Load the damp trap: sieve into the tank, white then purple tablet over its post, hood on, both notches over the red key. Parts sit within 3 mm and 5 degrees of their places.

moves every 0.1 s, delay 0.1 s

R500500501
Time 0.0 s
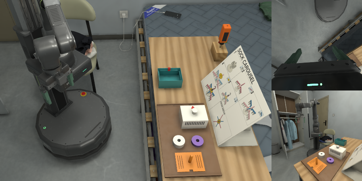C549 R421702425500600500560500580110e402610509

B504499505
B515496518
B529492534
B543489549
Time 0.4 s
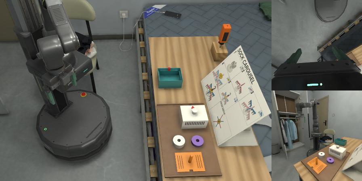C549 R427702424500600500557500582110e404610507

B552487560
B556486565
B556486565
B551488560
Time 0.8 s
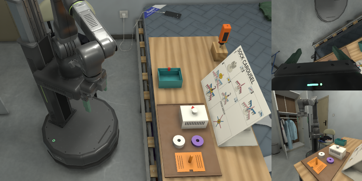C549 R463703416500600500542500591110e424610496

B542490550
B530492536
B516496519
hold
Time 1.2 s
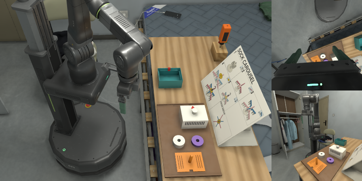C549 R491703416500600500529500596110e443610488

R498498502
hold
hold
hold
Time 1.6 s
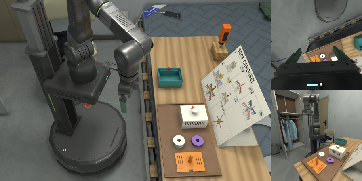C549 R490702416500600500529500596110e444610488

hold
hold
R501500500500501500460
R504502499500503500460
R510506496500505500460
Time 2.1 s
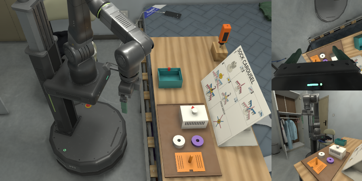C549 R491702416500600500529500596110e444610488

R520512492500510500500
R528517488500515500460
R533520486500518500463
R536521485499519500500
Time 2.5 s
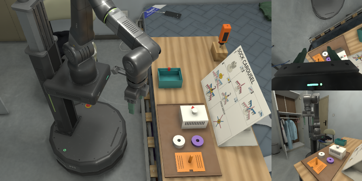C549 R499707412500600501543500590065e451612482

R537522485499519499500
R537522484500519499500
R536522484500520500500
R537522485500520500500
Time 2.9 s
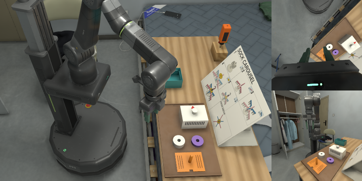C549 R515717405500600500567500574046e464620472

R536521485499519499500
R536521484499519499500
R536522485500520499500
R536523485500520500500
